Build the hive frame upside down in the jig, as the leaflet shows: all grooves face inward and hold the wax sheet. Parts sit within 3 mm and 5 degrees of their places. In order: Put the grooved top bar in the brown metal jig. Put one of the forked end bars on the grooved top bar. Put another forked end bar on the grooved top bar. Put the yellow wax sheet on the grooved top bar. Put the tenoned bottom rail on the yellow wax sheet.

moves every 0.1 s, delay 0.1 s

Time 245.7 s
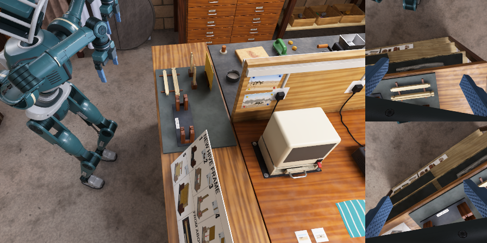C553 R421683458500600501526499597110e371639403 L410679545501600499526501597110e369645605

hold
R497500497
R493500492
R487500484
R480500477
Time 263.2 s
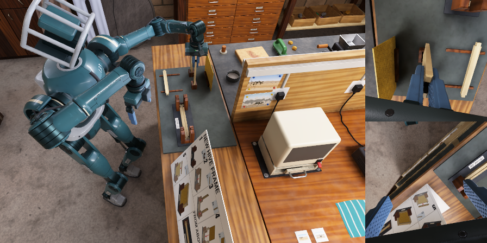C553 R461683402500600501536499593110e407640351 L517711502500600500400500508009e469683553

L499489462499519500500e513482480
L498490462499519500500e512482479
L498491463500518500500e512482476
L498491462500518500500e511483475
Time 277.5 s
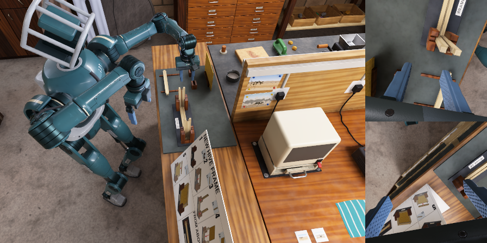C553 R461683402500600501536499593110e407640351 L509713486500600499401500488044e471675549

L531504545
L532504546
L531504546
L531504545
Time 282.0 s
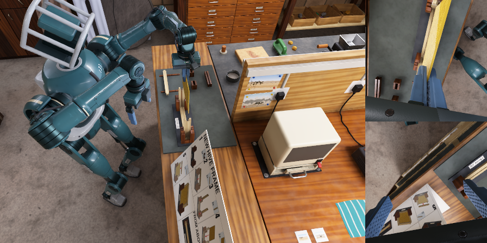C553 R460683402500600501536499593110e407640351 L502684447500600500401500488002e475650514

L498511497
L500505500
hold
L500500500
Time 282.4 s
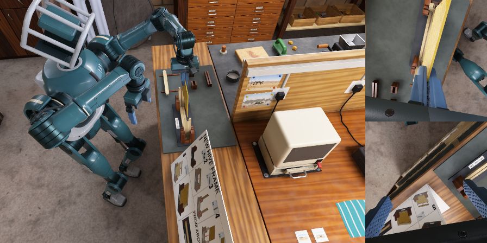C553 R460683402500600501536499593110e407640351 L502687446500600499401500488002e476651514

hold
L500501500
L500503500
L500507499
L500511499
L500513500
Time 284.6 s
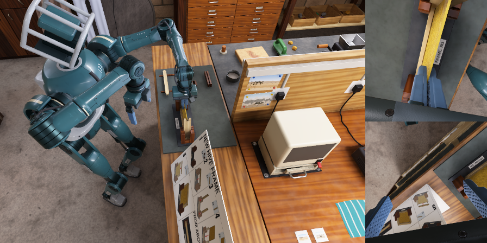C553 R460683402500600501536499593110e407640351 L502727446500600499401500488002e482667518

hold
L500501500
hold
L500495500500500500527
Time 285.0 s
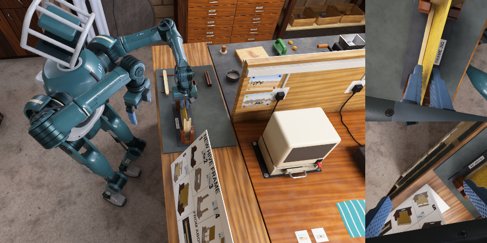C553 R460683402500600501536499593110e407640351 L502727446500600500401500488013e482668518

L500488500
L500477501
L499465503
L497466512
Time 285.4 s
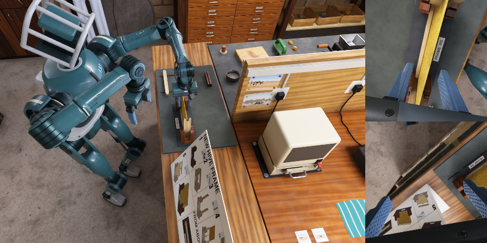C553 R461683402500600501536499593110e407640351 L502717446500600499401500488040e480664519

L493477527
L490489540
L487498549e483501547
L486504552
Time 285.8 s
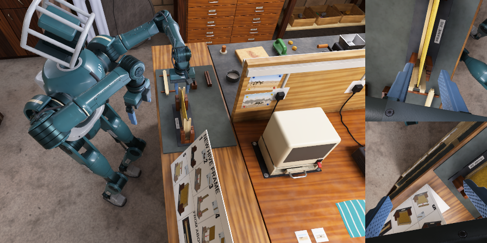C553 R461683402500600501536499593110e407640351 L498711463500600499401500488040e475663534

L485508553
L484513551
L484518549
L483523548
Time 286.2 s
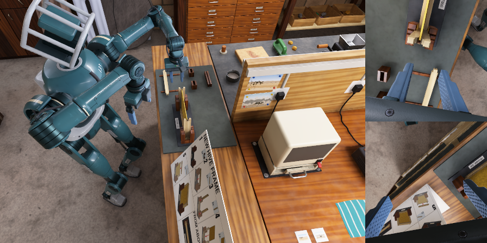C553 R461683402500600501536499593110e407640351 L491717485501600499401500488040e464670556

L483527545
L483531542
L483534540
L482536538500500500500
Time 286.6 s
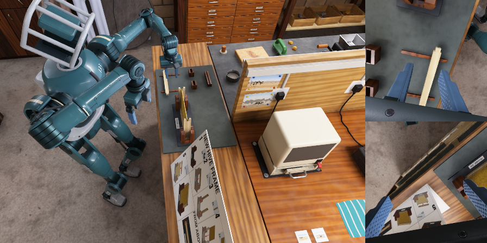C553 R461683402500600501536499593110e407640351 L484730504500600499401500488040e448683571

L482537537
L484535534
L486533530
L491529521500500500495e473513507
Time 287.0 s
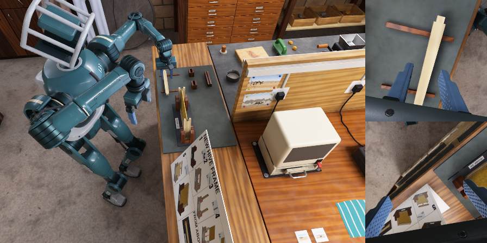C553 R460683402500600501536499593110e407640351 L477746520501600499401501488040e430692579

L496523510
L499514502
L500506500
L500501500
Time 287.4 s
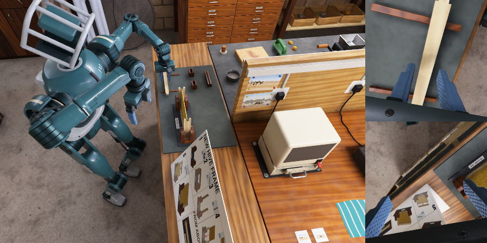C553 R461683402500600501536499593110e407640351 L476753522501600499401501488035e427694580

hold
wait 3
L500505500
L500510500
L500512500501500500500
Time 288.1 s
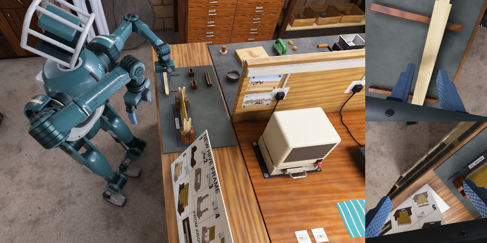C553 R460683402500600501536499593110e407640351 L476754522501600499401501488035e427694580

L500511500
L500507500
hold
hold
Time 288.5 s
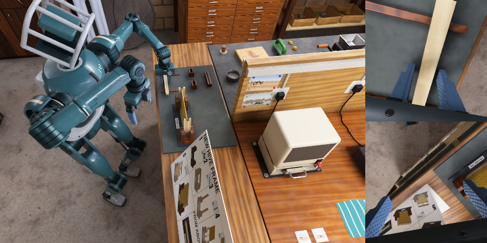C553 R460683402500600501536499593110e407640351 L476758522501600500401501488035e428693580

L500500500500500500465
hold
hold
hold
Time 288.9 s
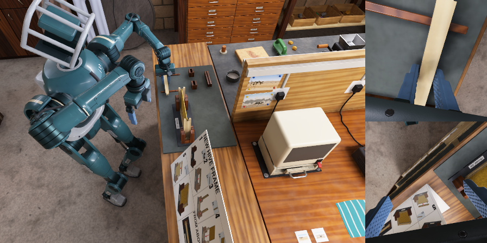C553 R460683402500600501536499593110e407640351 L476758522501600500401501488020e428693580

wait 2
L500499500
L500493499
L501485497
L502476489
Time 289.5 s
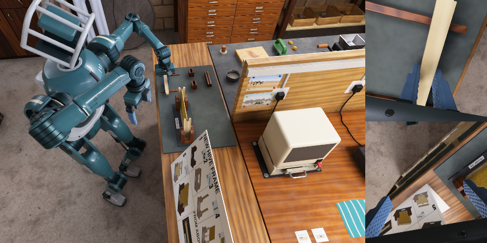C553 R461683402500600501536499593110e407640351 L476756522501600500401501488019e428693580

L504469479
L506469467
L507474458
L508476455e547477476
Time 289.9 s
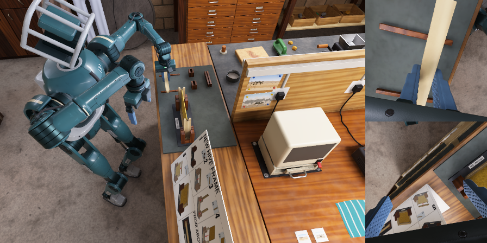C553 R460683402500600501536499593110e407640351 L478743511501600500401501488019e442687574

L508476455e544473472
L508476455e540472469
L508476454
L508476454
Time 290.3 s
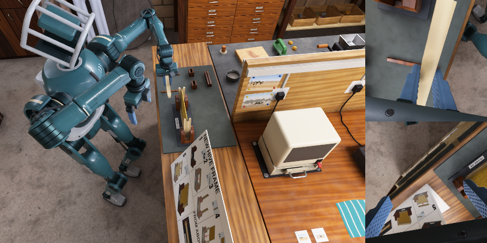C553 R460683402500600501536499593110e407640351 L481733490501600500401501488019e461675560

L508476455
L510476456
L513477455e521478459
L517478456
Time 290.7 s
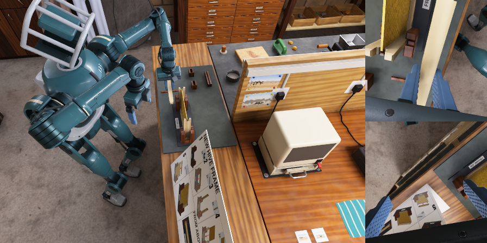C553 R460683402500600501536499593110e407640351 L485722470500600500401500488019e473666542

L521478458
L526480462
L529483467
L525493475
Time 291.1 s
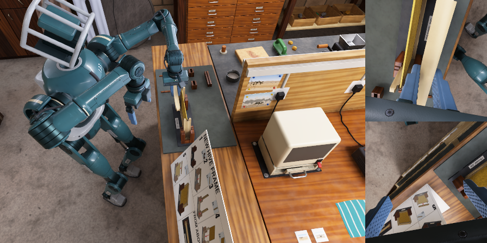C553 R460683402500600501536499593110e407640351 L495712452500600500401500488019e478661524

L520502484
L512509492
L505513497
L501509500
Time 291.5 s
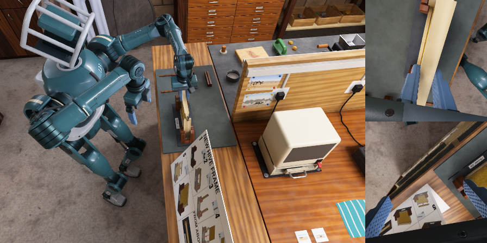C553 R461683402500600501536499593110e407640351 L502713446500600500401500488019e480662518

hold
L500500500
hold
L500501500
L500504501
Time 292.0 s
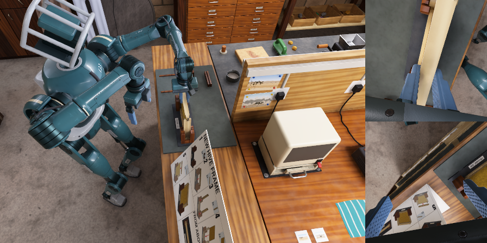C553 R460683402500600501536499593110e407640351 L502715446500600500401500488019e480663518

L500507501
L500509500e500501500
L500509500e500501500
L500508500e500502501
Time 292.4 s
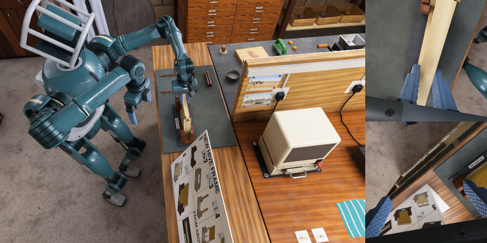C553 R461683402500600501536499593110e407640351 L502719446500600500401500488019e481664518

L500508500
L500505500
hold
hold
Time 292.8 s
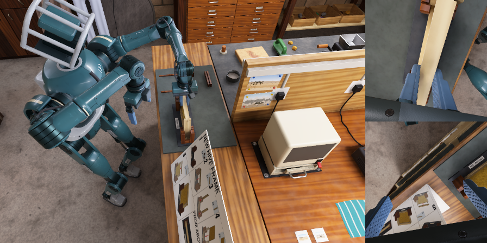C553 R460683402500600501536499593110e407640351 L502720446500600500401500488019e481664518

L500503500500500500512
hold
hold
hold
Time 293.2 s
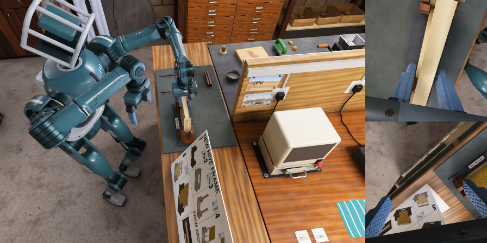C553 R461683402500600501536499593110e407640351 L502721446500600500401500488031e481664518

L500495500499500500539
L500489500
L498478501
L495465501501500500500
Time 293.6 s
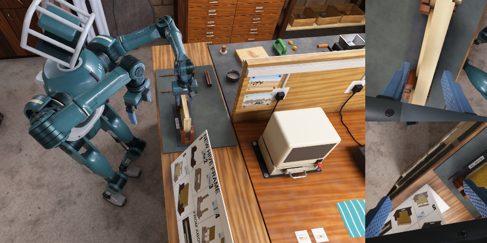C553 R461683402500600501536499593110e407640351 L502718446500600499401500488053e480664519

L486460502
L472465505
L462472508
L458478509e489484513
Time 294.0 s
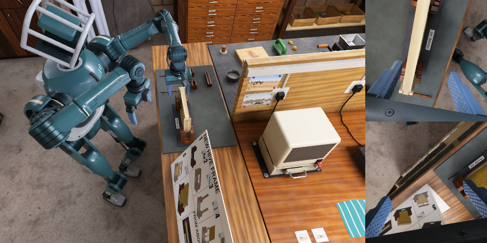C553 R460683402500600501536499593110e407640351 L493702448501600499401501488070e477657520

L464484507
L475490504
L487495502
L495498501
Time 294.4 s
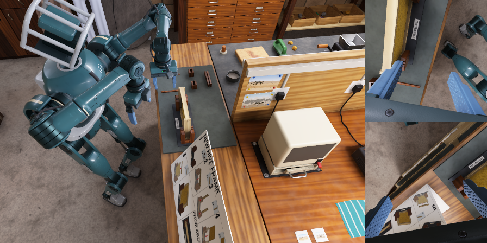C553 R460683402500600501536499593110e407640351 L479696450501600500401501488070e473652525

hold
hold
hold
hold
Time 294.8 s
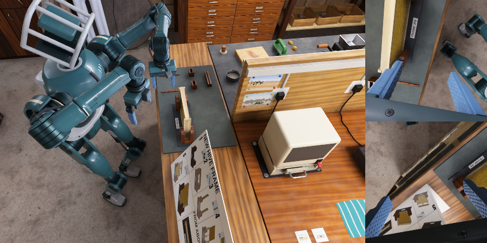C553 R460683402500600501536499593110e407640351 L479695450500600500401500488070e473652525

hold
hold
hold
hold
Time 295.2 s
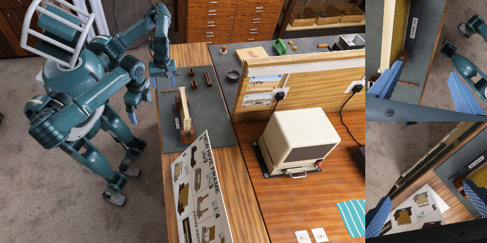C553 R460683402500600501536499593110e407640351 L479695450500600500401500488070e473652525

done
